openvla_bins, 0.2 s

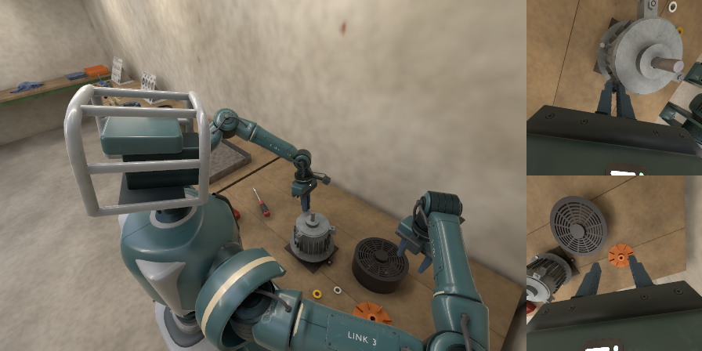R 405 230 650, 9 78 62, 51 50 -70, 50. L 171 127 952, 14 89 44, -64 42 -65, 10. Base. Camera 869, -10 -79 -61

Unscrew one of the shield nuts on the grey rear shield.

128 128 128 128 128 128 115 128 128 128 130 142 135 19 128 128 128
